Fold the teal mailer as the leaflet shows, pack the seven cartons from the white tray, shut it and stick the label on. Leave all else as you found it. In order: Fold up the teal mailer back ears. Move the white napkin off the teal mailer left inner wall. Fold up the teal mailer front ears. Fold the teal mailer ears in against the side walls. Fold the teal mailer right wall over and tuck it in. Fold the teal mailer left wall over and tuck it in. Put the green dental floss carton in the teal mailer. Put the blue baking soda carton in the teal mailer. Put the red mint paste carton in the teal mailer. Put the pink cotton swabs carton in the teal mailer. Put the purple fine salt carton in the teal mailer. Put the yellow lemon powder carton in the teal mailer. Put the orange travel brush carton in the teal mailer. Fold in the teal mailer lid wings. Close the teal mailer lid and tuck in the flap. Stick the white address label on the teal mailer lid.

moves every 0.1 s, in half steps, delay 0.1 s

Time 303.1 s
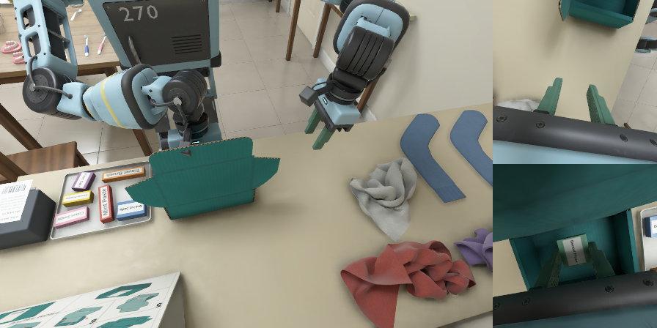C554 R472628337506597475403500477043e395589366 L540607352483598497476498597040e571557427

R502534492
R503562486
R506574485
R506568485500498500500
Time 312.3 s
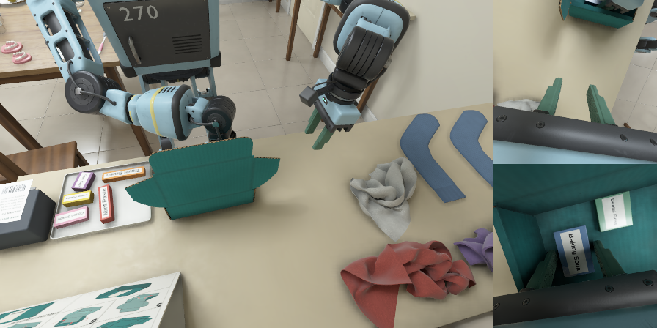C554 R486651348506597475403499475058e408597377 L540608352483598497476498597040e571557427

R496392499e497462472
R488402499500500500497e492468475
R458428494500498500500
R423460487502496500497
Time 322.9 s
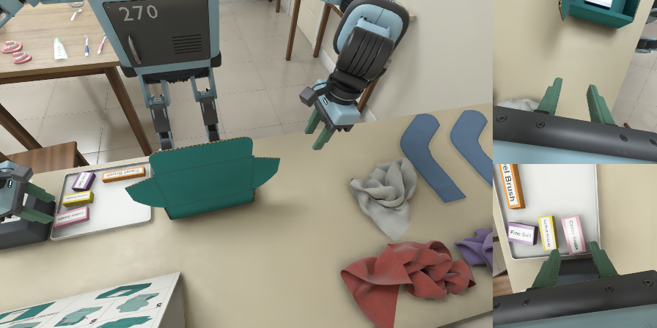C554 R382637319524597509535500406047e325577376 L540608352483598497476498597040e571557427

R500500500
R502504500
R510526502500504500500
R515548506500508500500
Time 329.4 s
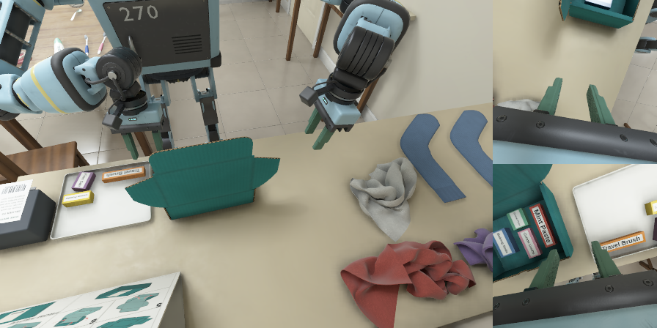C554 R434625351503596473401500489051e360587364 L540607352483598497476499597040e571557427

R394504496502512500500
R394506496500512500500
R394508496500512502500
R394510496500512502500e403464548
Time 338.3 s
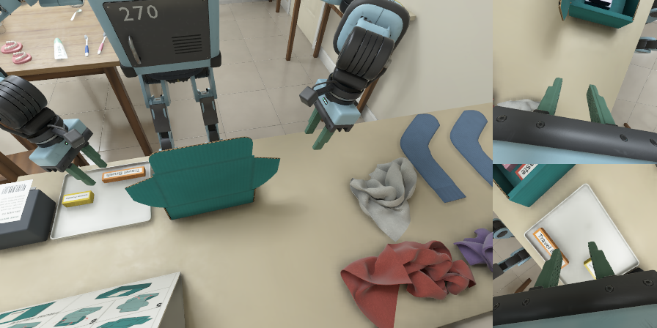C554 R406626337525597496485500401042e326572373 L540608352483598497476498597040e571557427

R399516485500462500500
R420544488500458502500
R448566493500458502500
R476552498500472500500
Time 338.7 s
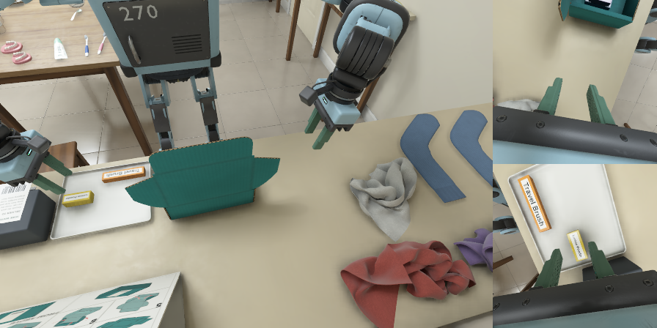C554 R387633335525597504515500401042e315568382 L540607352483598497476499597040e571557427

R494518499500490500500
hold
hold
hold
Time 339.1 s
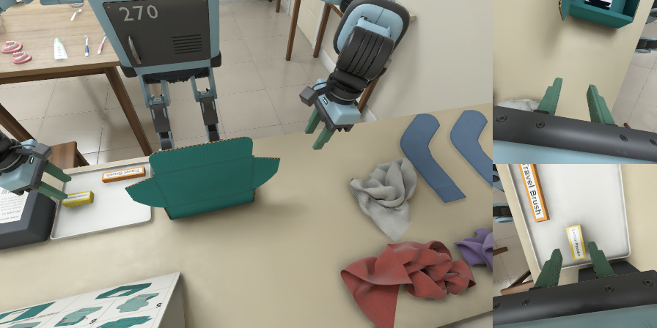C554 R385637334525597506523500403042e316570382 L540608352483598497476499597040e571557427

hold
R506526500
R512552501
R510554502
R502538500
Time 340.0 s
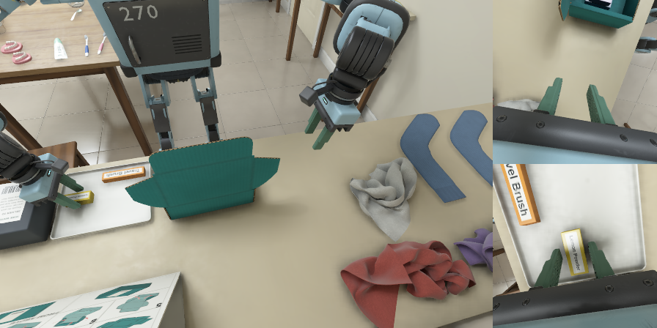C554 R387650334525597506523500403042e319575381 L540608352483598497476498597040e571557427

R500500500
R500500500500500500497
hold
R500500500500500500497
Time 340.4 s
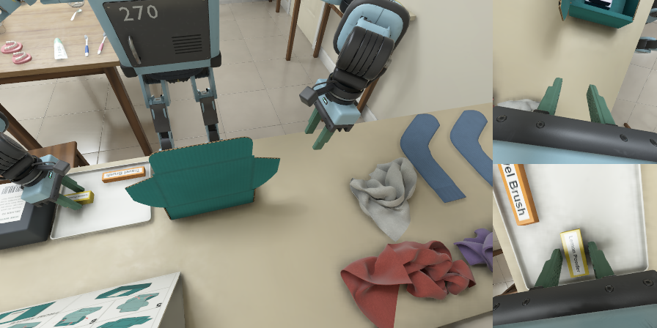C554 R387651334525597506523500403039e319575381 L540608352483598497476498597040e571557427

hold
R500500500500500500497
hold
R500500500500500500497
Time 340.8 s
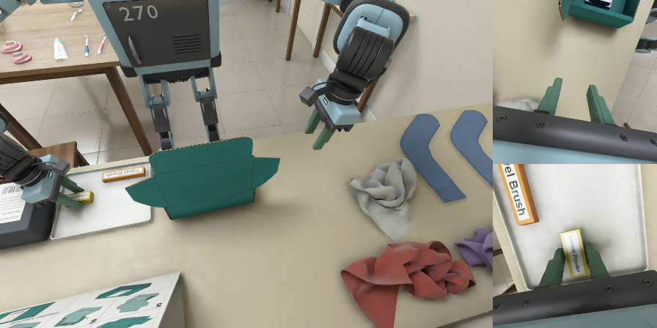C554 R387651334525597506523500403033e319575381 L540608352483598497476498597040e571557427

hold
R500500500500500500497
hold
R500500500500500500497
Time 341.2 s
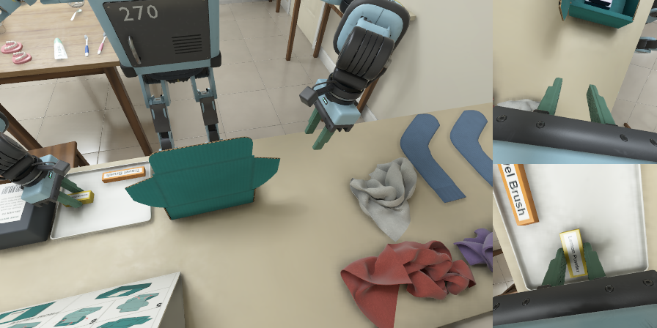C554 R387651334525597506523500403027e319575381 L540608352483598497476498597040e571557427

hold
R500500500500500500497
R500500500500500500497
R500500500500500500497
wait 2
R500458500500510500500
R502414500500522500500
R514398501500530500500
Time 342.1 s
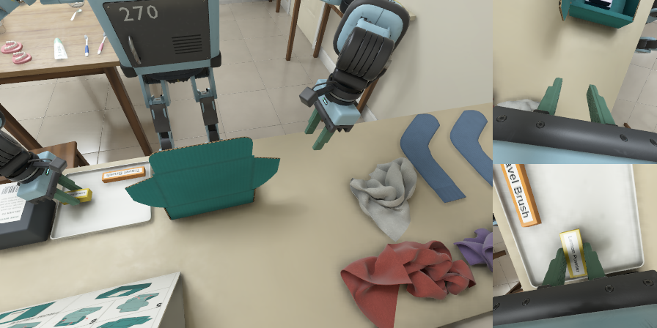C554 R387645334525597504518500402027e318574381 L540608352483598497476498597040e571557427

R533410506500536500500
R558436506500542500500
R578460509502546500500
R590478510502550500500e550516459
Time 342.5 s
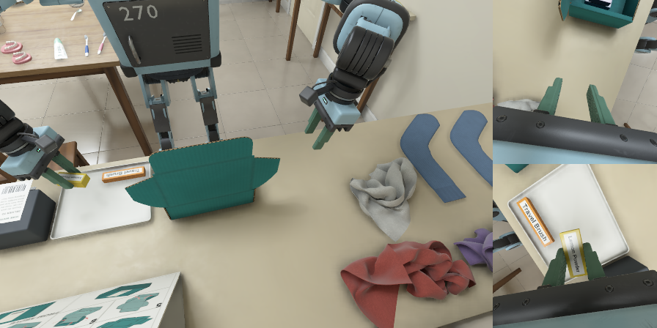C554 R396628335525597497489499401027e317569380 L540608352483598497476498597040e571557427

R596488512500550498500e558520457
R596494512500550498500
R594494511500550500500
R593494509500550500500
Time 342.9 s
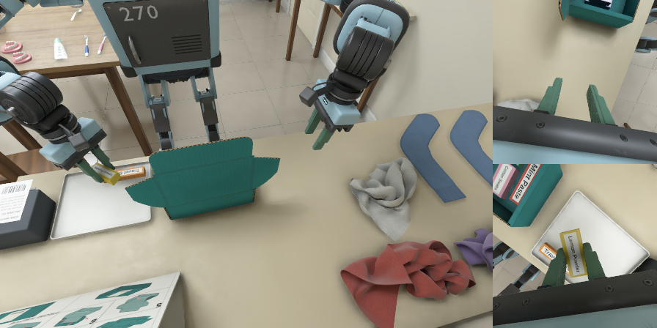C554 R416626338523597488453500412027e329574371 L540608352483598497476498597040e571557427

R591498508500550498500
R589502508500550498500
R585504507500550500500
R583506504500550500500e598518481
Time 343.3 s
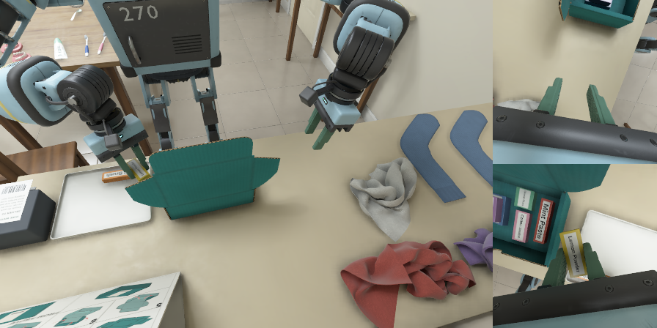C554 R436626339517597481424500435027e349580363 L540608352483598497476498597040e571557427

R581508504500548500500
R580508503498548500500
R573510504500546500500
R547506503500530498500
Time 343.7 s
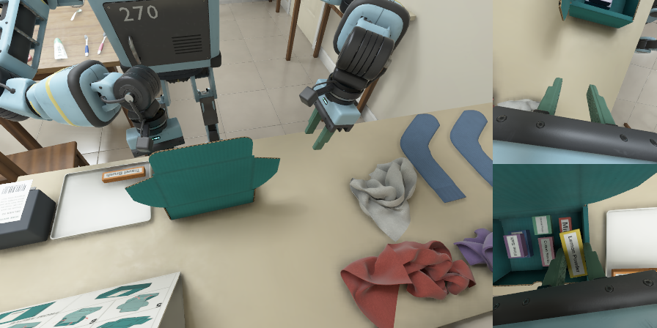C554 R453628340508597476406499466027e371584361 L540608352483598497476498597040e571557427

hold
hold
hold
R500536498
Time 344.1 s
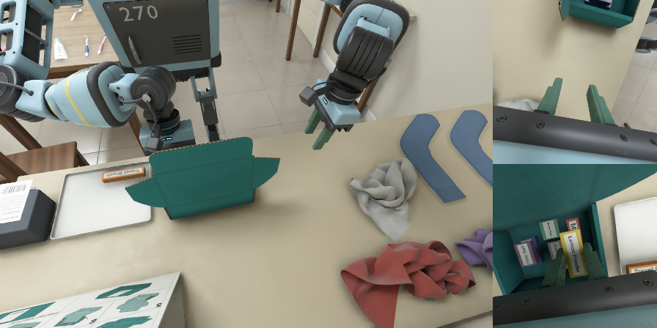C554 R457628340507597475403500475027e378586361 L540607352483598497476498597040e571557427

R502568499
R500572500
R500552498e500514508
R500542500
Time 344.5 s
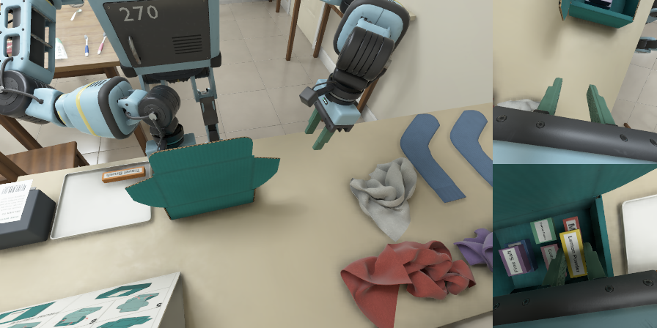C554 R457640340507597475403500474027e378590364 L540608352483598497476498597040e571558427

R500532500500500500509
R500520502
hold
R500500500
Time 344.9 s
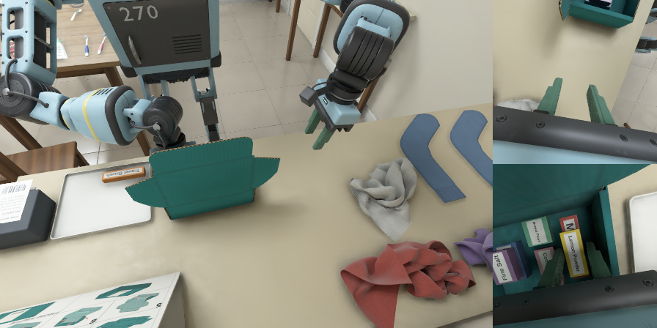C554 R457646340506597475403500474036e378592365 L540608352483598497476498597040e571557427

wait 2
R500458500
R498416501500498500504
R489404503500490500500
R475422508500478502500e468462480
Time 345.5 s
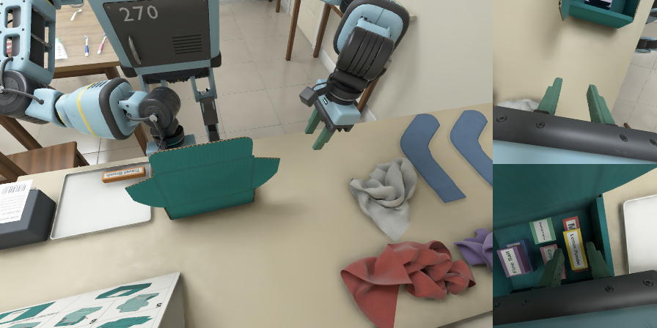C554 R457637340507597475404500474039e377589363 L540608352483598497476498597040e571557427

R461452509500464502500e448468485
R451482513500456500500
R447496515500452500500
R447496514500450500500
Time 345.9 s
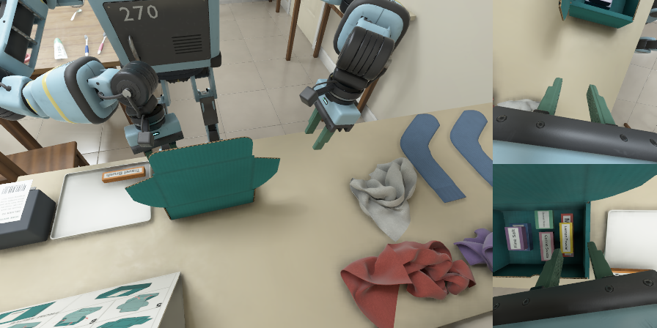C554 R450626342512597477413500452040e367583360 L540608352483598497476498597040e571557427

R447498514502450500500
R447500515502452500500
R446500517500452500500
R444500517500452502500
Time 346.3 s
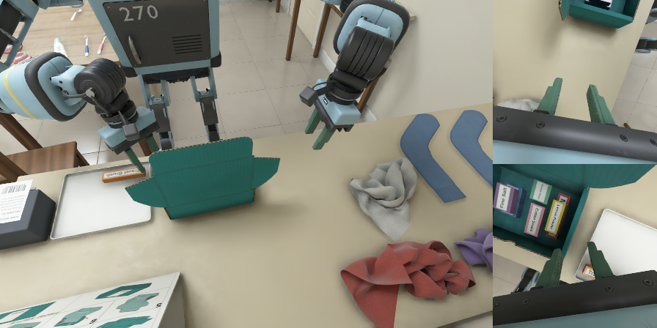C554 R438625345520597483436500423040e351581363 L540608352483598497476498597040e571557427

R442502516500452502500
R442504516500450500500
R440506516500450500500
R438508517500452500500
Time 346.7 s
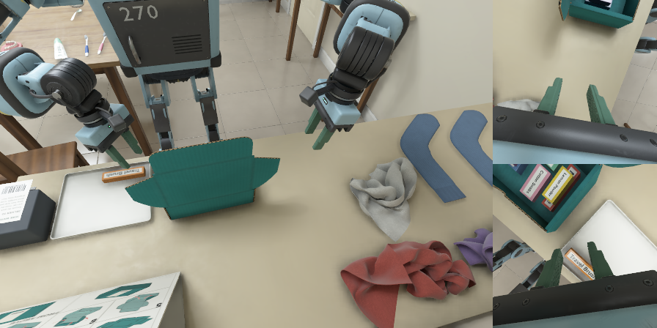C554 R426626349524597491468499405040e337577367 L540608352483598497476498597040e571557427

R438514517502452500500
R440524516501452502500
R456546512500452502500e470494521
R473564508500458500500e488506514
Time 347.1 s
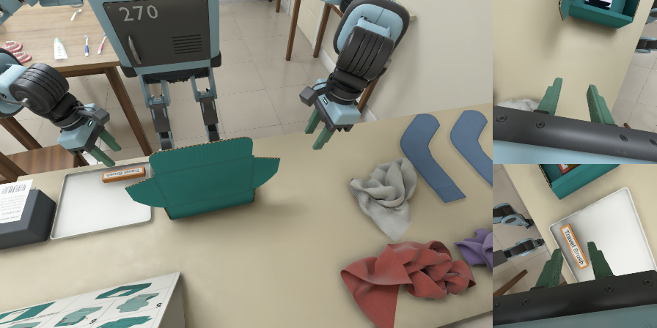C554 R412629353525597501504500400040e325573374 L540608352483598497476498597040e571557427

R487546503500474500500
R496516501
hold
R500500500
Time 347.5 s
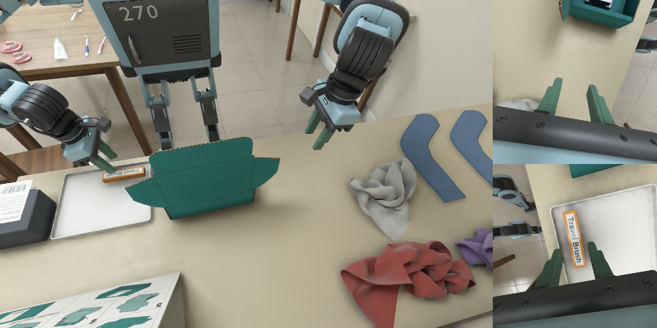C554 R409638354525597506524500403040e323574376 L540608352483598497476498597040e571557427

R502504500
R510526502500502500500
R515546506500504500500
R511548505
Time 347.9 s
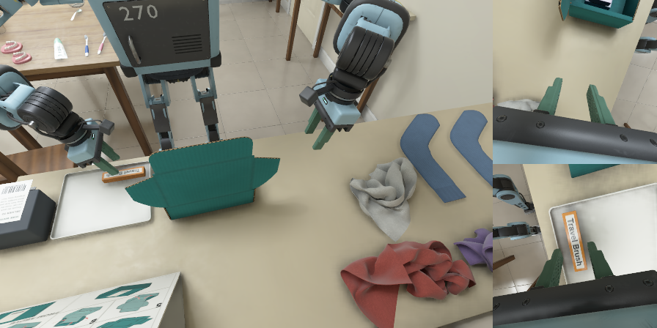C554 R410641354525597506523500403040e324576376 L540608352483598497476498597040e571557427

R506540501
R502534500
R500528500
R498516500
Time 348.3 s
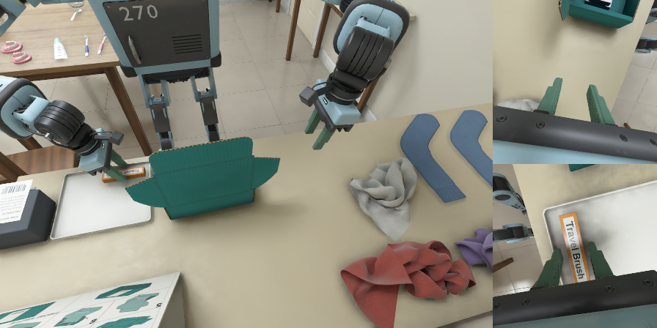C554 R411650355525597506523500403040e327580376 L540608352483598497476498597040e571557427

R500506500
hold
R500500500500500500497
hold
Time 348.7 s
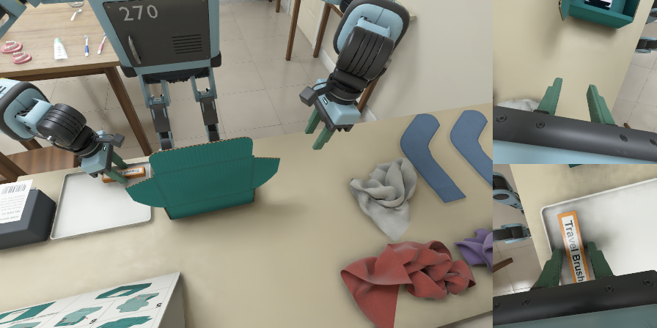C554 R411651355525597506522500403040e327581377 L540608352483598497476498597040e571557427

R500498500500500500497
hold
R500500500500500500497
hold
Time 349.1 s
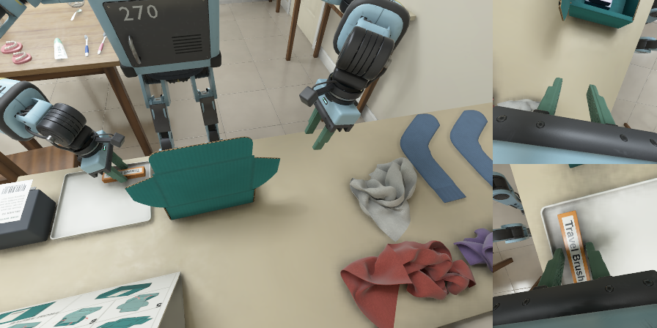C554 R411651355525597506523500403032e327581377 L540608352483598497476498597040e571557427

R500500500500500500497
hold
R500500500500500500497
hold
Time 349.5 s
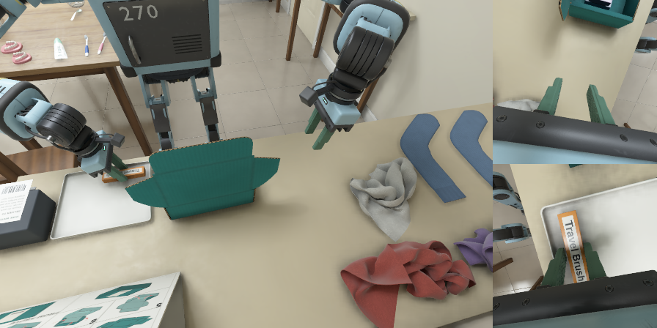C554 R411651355525597506523500403026e327581377 L540608352483598497476498597040e571557427

R500500500500500500497
hold
R500500500500500500497
R500500500500500500497
R500500500500500500497
R500500500500500500497
hold
R500492500500502500500
R500456500500510500497
R502416499500520500500
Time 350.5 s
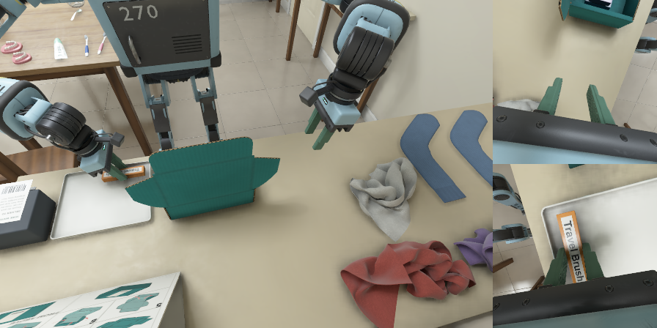C554 R411650355525597505521500402025e327581377 L540608352483598497476498597040e571557427

R511400497500528500500
R528404495500532500500e510470476
R556430489500538500500
R582458486502544500500
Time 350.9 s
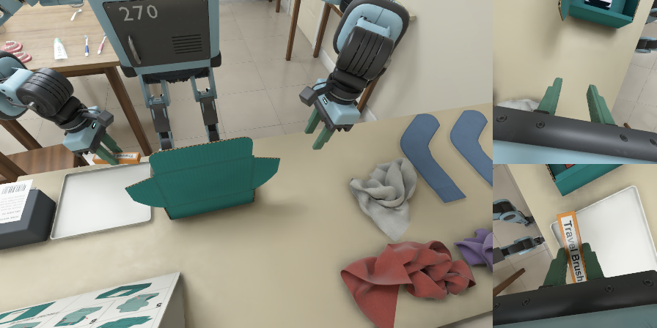C554 R415629354526597499499499400025e326575374 L540608352483598497476498597040e571557427

R588480485502548499500
R584492484500550498500
R578500485500550500500
R576502486500552500500
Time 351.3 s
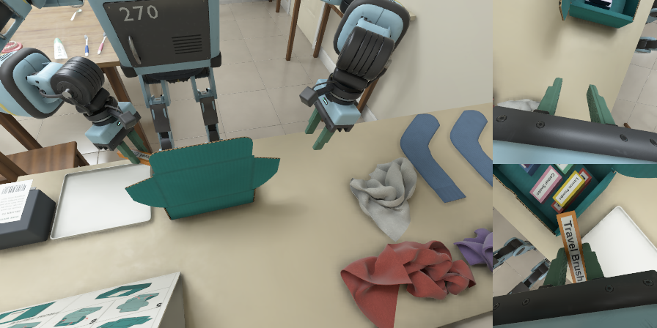C554 R434626350524597491464500407025e342578365 L540608352483598497476498597040e571557427

R573502487500552500500
R571504487498550500500
R569504487498550500500e585510490
R569506488500550500500e586508495
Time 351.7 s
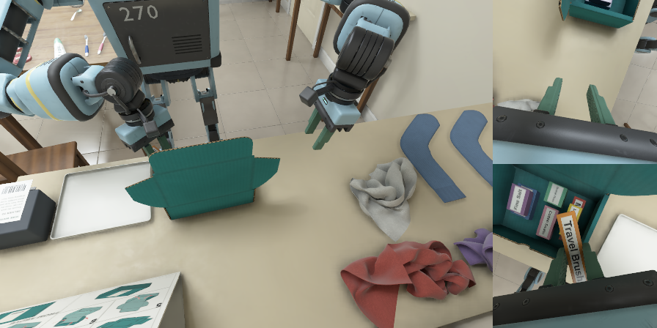C554 R449626347518597482432500427025e361583361 L540608352483598497476498597040e571557427

R569504488500550498500e587510499
R568506490500552498500e587510505
R567504488498552500500
R563502489498546500500
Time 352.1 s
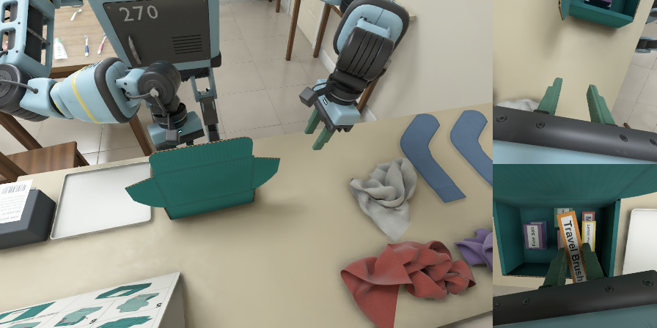C554 R464628345511597477409500458025e380585361 L540608352483598497476498597040e571558427

R538504495500528500500
R513502499500510500500
hold
R498500500
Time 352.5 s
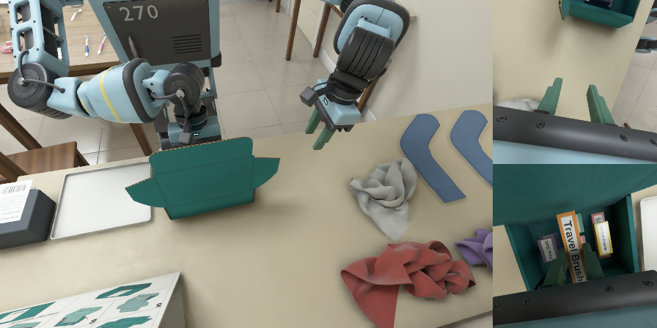C554 R471628343506597475403499475025e392585363 L540608352483598497476498597040e571557427

R500506500
R502538500
R500570500
R500574502
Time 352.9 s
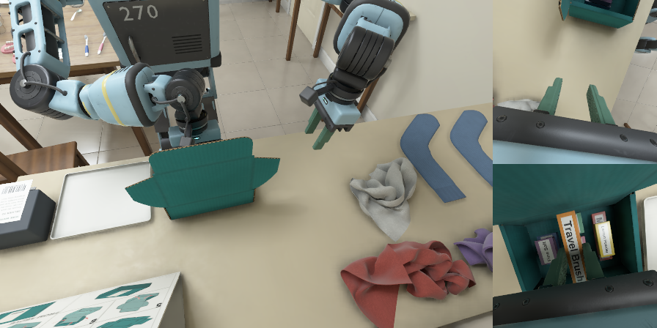C554 R471634343506597475403499475025e392587364 L540608352483598497476498597040e571557427

R500558500
R502544500
R502536500500502500509
R500520500
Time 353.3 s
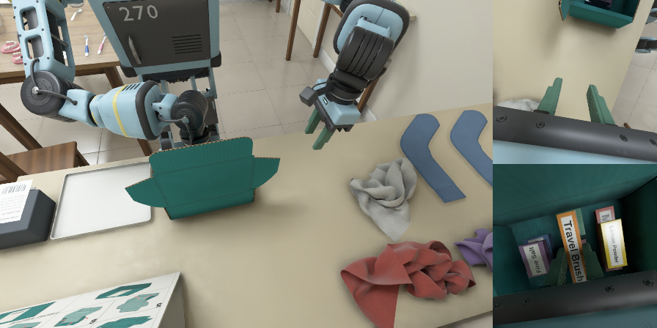C554 R471646343506597475403499475026e392592367 L540608352483598497476498597040e571557427

R500506500
R500500500
hold
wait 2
R500454500e496478483
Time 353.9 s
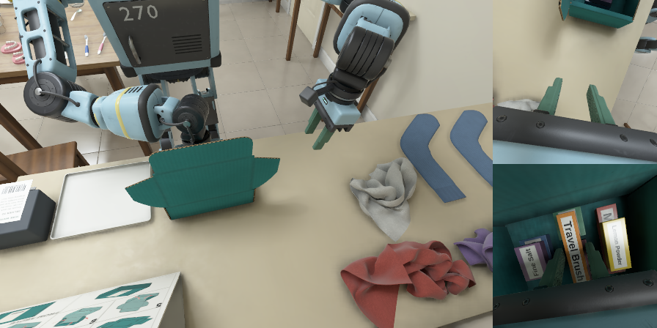C554 R471647343506597475403499475034e392593368 L540608352483598497476498597040e571557427

R498408500500498500506e495460472
R490390498500488500500e487452470
R478398497502476500500
R461416492501458502500
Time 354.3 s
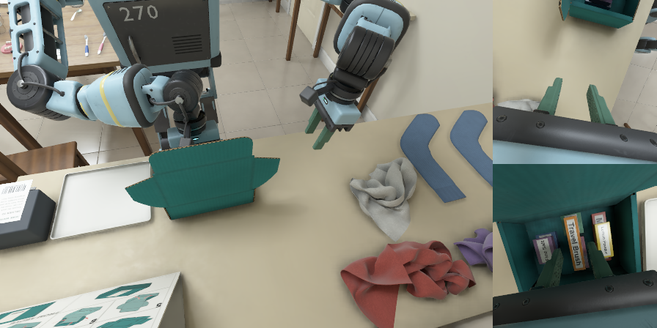C554 R470629343508597475405500469040e391587363 L540607352483598497476499597040e571557427

R447434491503440505500
R439444489503430505500
R439446489503428503500
R440448485503428505500
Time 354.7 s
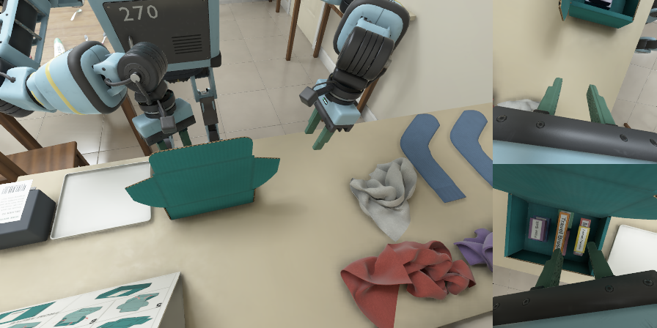C554 R458615341515597482428498431040e378578358 L540608352483598497476498597040e571557427

R444450478503430505500 L497496495
R453454467505430505500 L474482473
R459458457505430505500 L447464449
R464462446503430505500 L434456436
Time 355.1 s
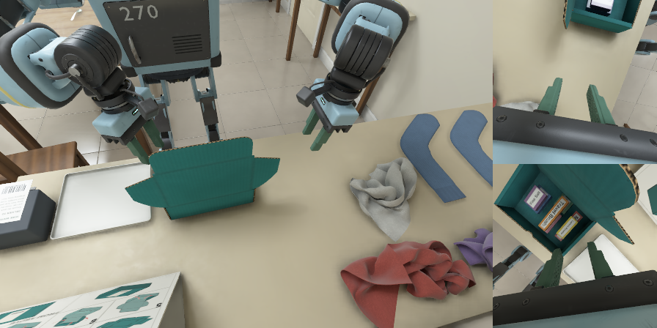C554 R447604336519598494473499404040e365570356 L536605349482598497476498597040e570557424

R471468435503432503500 L431460437
R484488426501442502500 L426482448
R494506424501456502500 L425504461
R500510451500476502500 L450510479
